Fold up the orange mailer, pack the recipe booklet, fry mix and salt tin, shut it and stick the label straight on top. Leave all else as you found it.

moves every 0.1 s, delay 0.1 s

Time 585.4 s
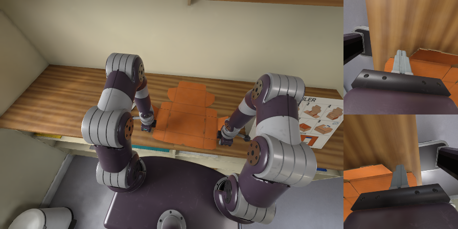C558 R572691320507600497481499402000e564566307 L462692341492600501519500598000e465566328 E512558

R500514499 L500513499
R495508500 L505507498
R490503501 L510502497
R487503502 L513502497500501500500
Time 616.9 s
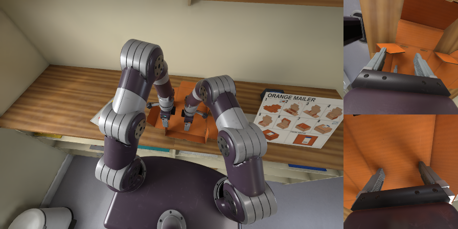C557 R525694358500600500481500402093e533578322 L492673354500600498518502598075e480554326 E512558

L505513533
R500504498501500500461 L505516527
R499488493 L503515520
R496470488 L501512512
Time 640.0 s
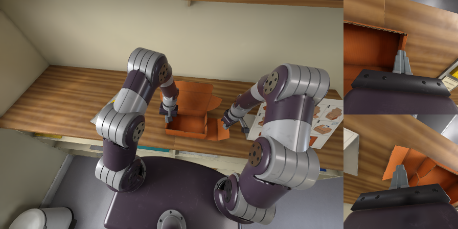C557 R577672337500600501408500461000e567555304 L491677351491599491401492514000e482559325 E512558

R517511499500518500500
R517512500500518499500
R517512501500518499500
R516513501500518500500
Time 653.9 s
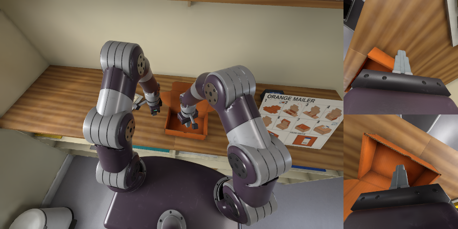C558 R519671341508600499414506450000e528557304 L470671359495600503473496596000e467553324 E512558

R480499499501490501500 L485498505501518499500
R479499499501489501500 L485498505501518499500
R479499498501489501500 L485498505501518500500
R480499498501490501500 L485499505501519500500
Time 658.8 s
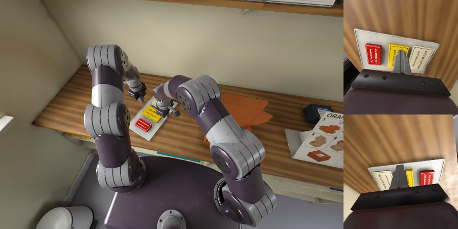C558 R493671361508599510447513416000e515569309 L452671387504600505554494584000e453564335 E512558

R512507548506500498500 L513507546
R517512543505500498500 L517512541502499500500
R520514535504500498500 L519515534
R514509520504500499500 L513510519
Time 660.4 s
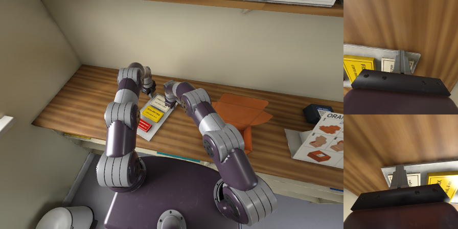C558 R502692385508599512446514417000e520598324 L462693409504600506554493584000e459594349 E512558

R498506501 L504506497
R496503502 L506501496
R493503503 L508501495
R492502504 L507501495
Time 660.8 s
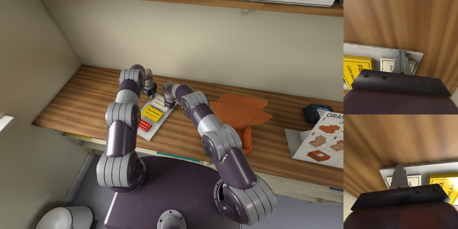C557 R500693386508599512446514417000e518601325 L464694408504600506554493584000e460594350 E512558

L504500496500500500500
hold
hold
R494501503 L504499496
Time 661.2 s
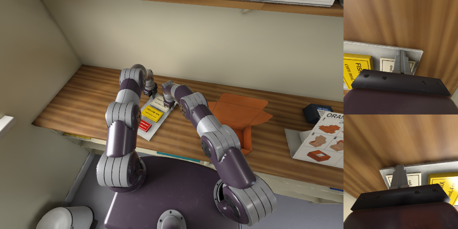C558 R500693386509599511446514417000e518602325 L464694408503600508554492584000e460593349 E512558

R494499503 L504498496
R494497503 L504496496
R494494503502499502500 L504494496
R495492503 L504493495
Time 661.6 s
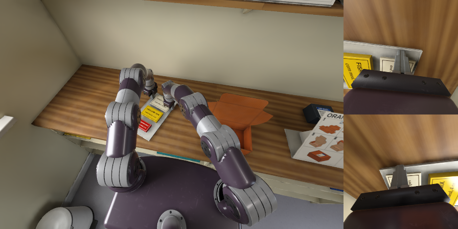C558 R500693386509599510447514417000e518602324 L464693408503600508554492584000e461592348 E512558

R495489502 L505492494
R496485502 L505488495
R495481502 L505484495
R494473501502499502500 L503477492
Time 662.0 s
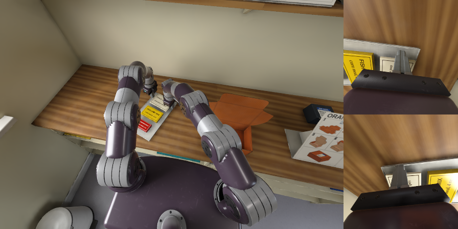C558 R500689386509599510447514417000e518598323 L464688408503600508554492584000e461588347 E512558

R493464498502497502500 L501469487498498499500
R492459490502494502500 L498464476498495499500
R492460482502492502500 L497464465498492498500
R495472479502493502500 L500476462498493498500
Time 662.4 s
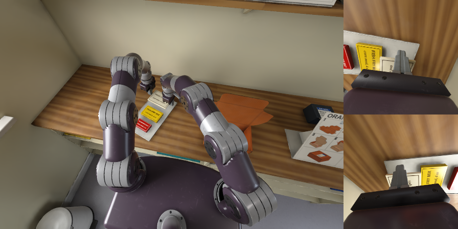C558 R499674380509599511453514413000e519582319 L461673400502600509547492588000e459572340 E512558

R498485479501494502500 L504490464498495498500
R499492481501494502500 L506496467497495498500
R499493481501495502500 L506497468497495499500
R499494480501495502500 L507499467498495499500
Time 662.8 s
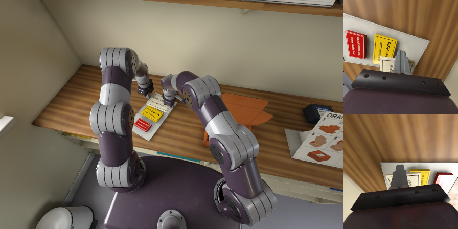C558 R500671371508599512460514409000e520572314 L461670387501600508540492591000e459562334 E512558

R500496479502495502500 L508500466498496498500
R500496479502495503500 L508500466498496498500
R500497478501495503500 L509500465498495498500
R505498471501494502500 L513501456498494498500
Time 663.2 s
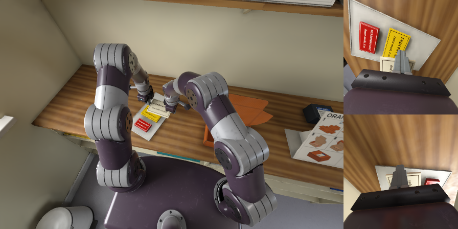C558 R503671361506599512467513407000e521565309 L462670374501600509533492594000e460556328 E512558

R510498464502492502500 L518502447498493498500
R519497464502493502500 L528501448498493498500
R528497469501494502500 L538501454498495498500
R536497478501496502500 L546501465498497499500
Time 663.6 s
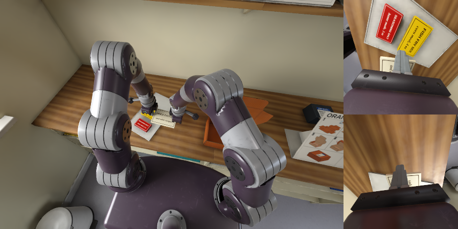C557 R514671345505599513477513404000e527557302 L472671354500600508524492597000e467551320 E512558

R541497486 L552500476
R543498490501499502500 L556500483499499498500
R545498492 L557499486
R545497493 L558499487
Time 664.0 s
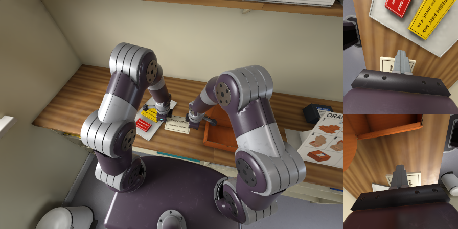C558 R534671338504599512478513403000e539552300 L492672346498600508522493597000e480551315 E512558

R545497492 L558499487
R545498493502500501500 L558498488
R546498493 L559498488
R546498492 L559498489500501495500
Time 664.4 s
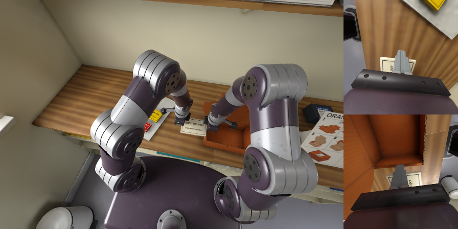C558 R556671334504599513478513403000e552550299 L514672342497600507522494597000e493554311 E512558

R546499491 L559498489
R546499491 L559497489
R546499490 L558497489
R545500490 L558498490
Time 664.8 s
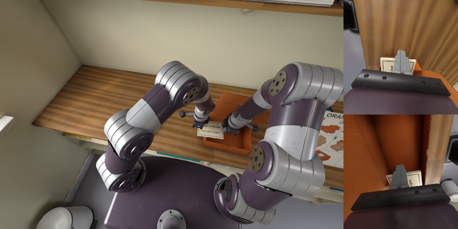C558 R579671330503599514478514403000e566550297 L536672337497600507522493597000e504559307 E512558

R545501491500500500500 L557499491
R543504495e529509497 L555502494
R537507498e527511500 L550505497
R520505499e515508501 L533503499
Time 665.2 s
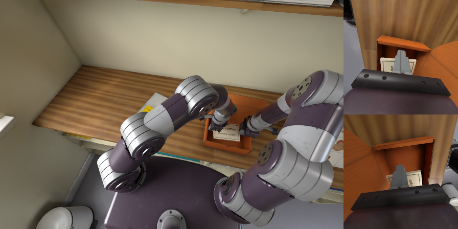C557 R599673329504599514478515404000e579554295 L557675335497600507522494597000e515569306 E512558

R502501498e504502500
Re500500500
hold
L506496499
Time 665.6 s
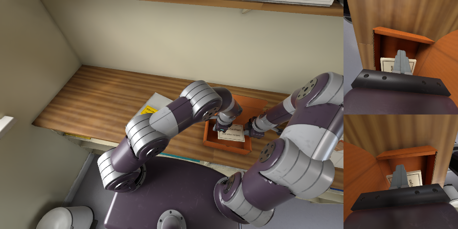C557 R602673328505599514478515404000e580554295 L560675335499600507522493597000e516570305 E512558

hold
hold
hold
hold
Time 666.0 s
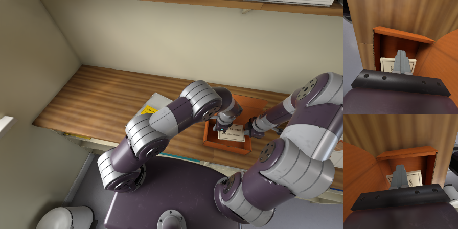C558 R602674328505599514478515404000e580554295 L560675335499600507522493597000e516570305 E512558

R489513498500501502500 L502510501500501497500
R486527498500502502500 L500524502500502497500
R489532499499501502500 L502530502500502497500
R492532499 L505529501
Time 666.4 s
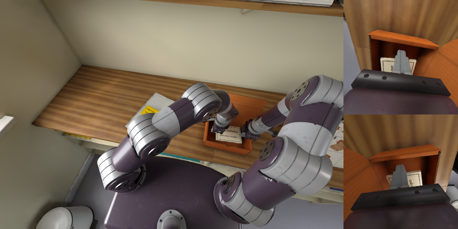C557 R600683328505599514476515404000e582561300 L558685336499600506524494597000e518576308 E512558

R493528498 L506526500
R493523498 L506521499
R493515498 L506514499
R493509499 L506507500
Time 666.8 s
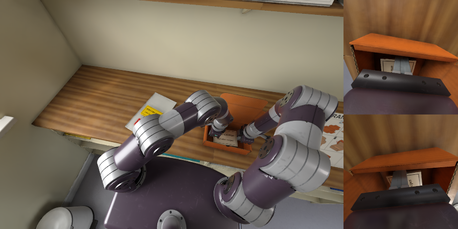C558 R599694328505599514476514404000e583571301 L558695336498600506524494597000e520584309 E512558

hold
R494501499 L505501501
R499501498 L500501502
R504501496 L496500503
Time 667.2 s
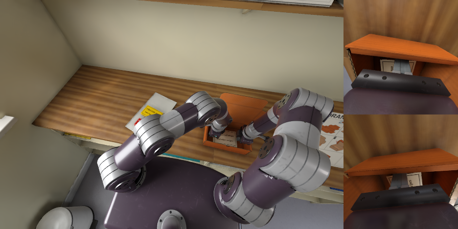C557 R600695328504599514476514404000e584573302 L558696336500600507524493597000e520584310 E512558

R505500498 L494499501
R502499499
hold
L499499500
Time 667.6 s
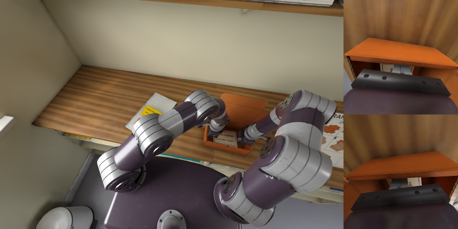C557 R601695327503599514476514404000e585573300 L557696336501600507524493597000e519583310 E512558

hold
hold
L498499500
R498499500
L498499500
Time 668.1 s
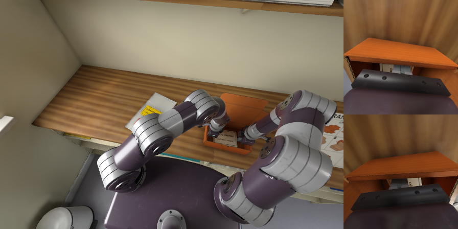C557 R601695327503599514476514404000e585573300 L556696337501600507524493597000e519583310 E512558

hold
hold
hold
R499480499499500500500 L499477499500503499500
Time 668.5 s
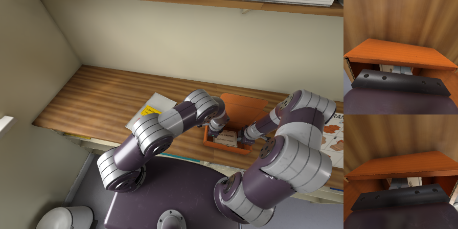C558 R601695327503599514476514404000e584573300 L556696337501600507524493597000e519583310 E512558

R498460498497500501500 L499456499499505499500
R498454497497500501500 L494449499498506500500
R500457495497500501500 L487452501498507500500
R508461487496501501500 L474465504497508500500
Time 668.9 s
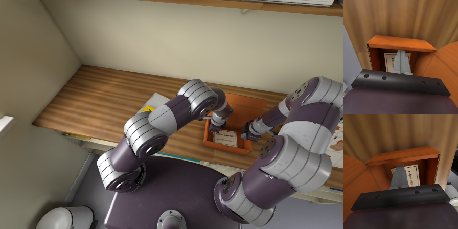C557 R601677326502599510476510403000e582557297 L554676337503600505533494594000e512568308 E512558

R516467479495501501500 L461478507497508500540
R522477473495500501500 L453489509498507500540
R526484468496500501500 L450496510498506500540
R527488466496500501500 L449498510498506500540
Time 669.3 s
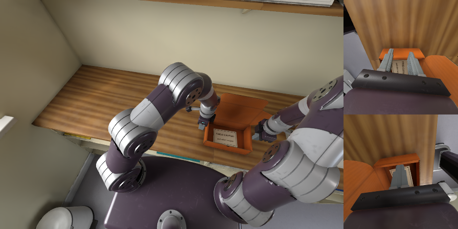C557 R611666315501600504475504403000e584550287 L535670341505600501543497590052e500558311 E512558

R525489468496500501500 L449499510498506500540
R516492480 L449500510498506500515
R505497492 L449500512498506500500
R499499498499500499500 L450503515499505501500
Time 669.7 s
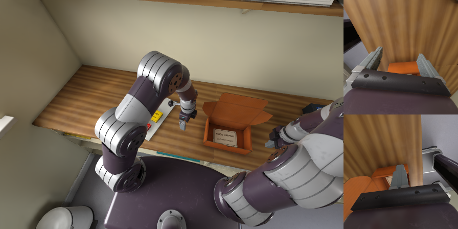C557 R618664307499600501475501403000e587549282 L514670346507600497551499586094e487555316 E512558

L452506519500503501500
Re499500501 L454509522e478505521
L456510525
L457511526500500501500
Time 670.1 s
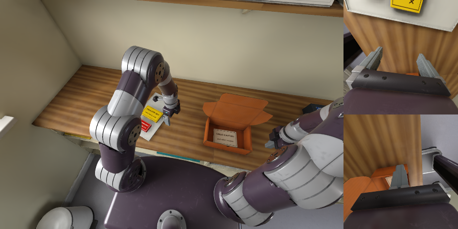C557 R618664306500600500475500403000e587549282 L495674356507600497553499585094e477557324 E512558

L457512527
L457512527
R499499499 L457512526
L459511525
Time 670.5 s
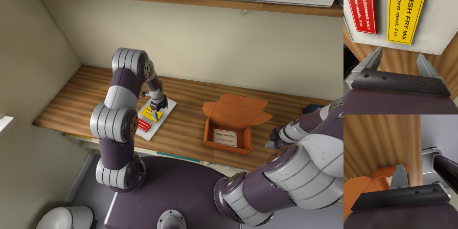C558 R618664306500600500475500403000e587549282 L477679368507600496553500585094e467564333 E512558

L464510522
L478505513
hold
hold
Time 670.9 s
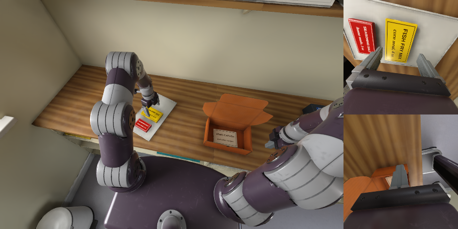C558 R618664306500600500475500403000e588549282 L467682374507600496553500585094e461568336 E512558

L499500499
hold
hold
hold
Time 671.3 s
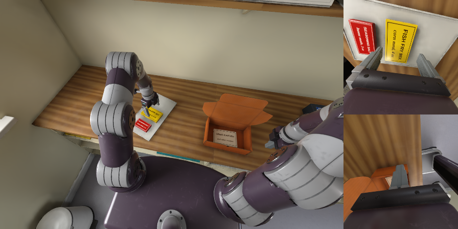C558 R618664306500600500475500403000e587549282 L467682374506600497553500585094e461568336 E512558

L500500499
hold
hold
hold
L495509497502499504500
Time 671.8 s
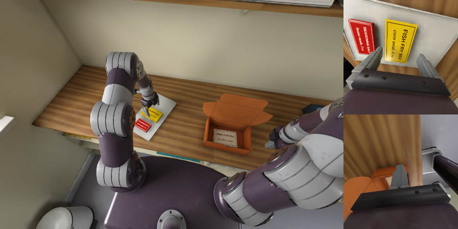C558 R618664306500600500475500403000e587549282 L467682374506600497553500585094e461568336 E512558

L491519495503498506500
L494521497503499504500
L498518498
L500515499
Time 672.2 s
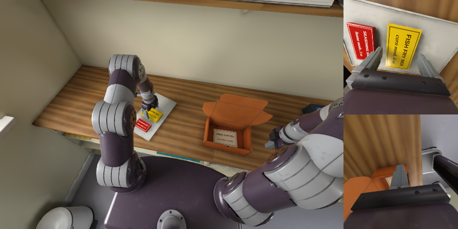C558 R618664306500600500475500403000e587549282 L465690373500600500552500585094e462573338 E512558

L500512499
L499506499
L499501499
hold
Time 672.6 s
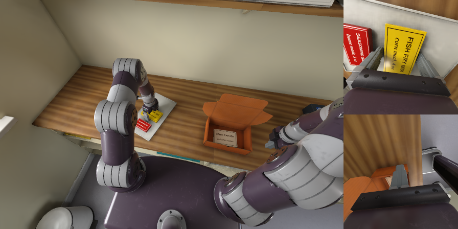C558 R618664306500600500475500403000e587549282 L465695373500600500552500585094e462576340 E512558

L500499499500500500477
hold
hold
hold
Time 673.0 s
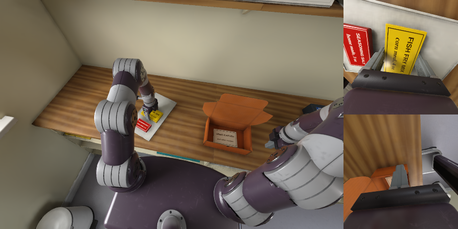C558 R618664306500600500475500403000e587549282 L465695373500600500552500585080e462576340 E512558

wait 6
L500491499
L500483498
L504475495500499500500
L511470491500497500500
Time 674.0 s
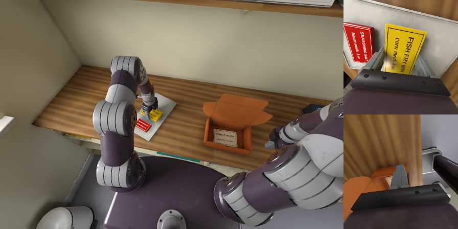C558 R618664306500600500475500403000e588549282 L466688372500600501552500586080e463570337 E512558

L522472483500495500500
L533478476499494500500
L538484473499493499500
L539488472499492499500
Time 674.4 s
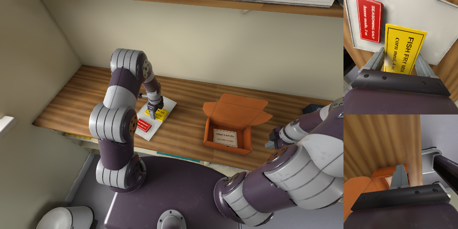C558 R618664306500600500475500403000e587549282 L479678363499600501544500590080e471561329 E512558

L539489471499492499500
L539489471500492499500
L540489473500492499500
L541490474499493499500
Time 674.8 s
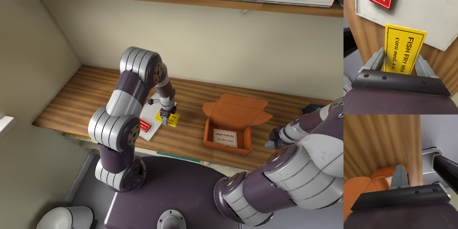C557 R618664306500600500475500403000e587549282 L496674351499600501532499595080e481556320 E512558

L543492476499494499500
L544494478499496499500
L545496482499497499500
L546497485
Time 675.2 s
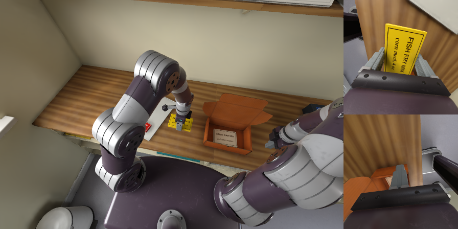C557 R618664306500600500475500403000e587549282 L516671342499600500525500597080e492555313 E512558

L547498486500499499500
L548498488
L548499489
L548499489
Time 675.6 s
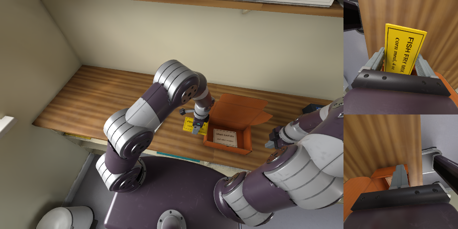C557 R618664306500600500475500403000e587549282 L537671337499600500525500597080e503560309 E512558

L548499489
L548499490
L548500490
L547502491
